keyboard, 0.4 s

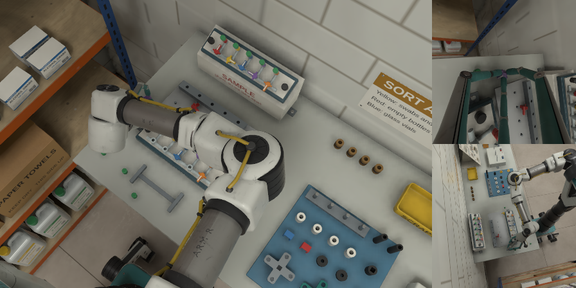R -191 976 542, 14 71 69, 91 -36 19, 8, tips 0 -11 198, 11 6 199, -8 4 198. Base. Camera 1006, 0 92 38, 100 0 0

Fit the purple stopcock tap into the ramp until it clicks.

> d26 r49 s43 k7 e19 j17 x8 thumb 0 1 0 index -3 -2 -2 middle 3 -2 -2
